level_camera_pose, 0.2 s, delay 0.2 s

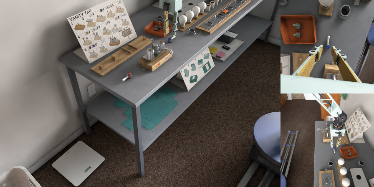R 152 961 1601, 0 100 -1, 75 -1 -66, 42. Base. Camera 1842, -3 69 72, 100 5 0
R538740650500600499575499434042 B500500500

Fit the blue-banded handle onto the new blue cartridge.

R538742650500600500575500434042
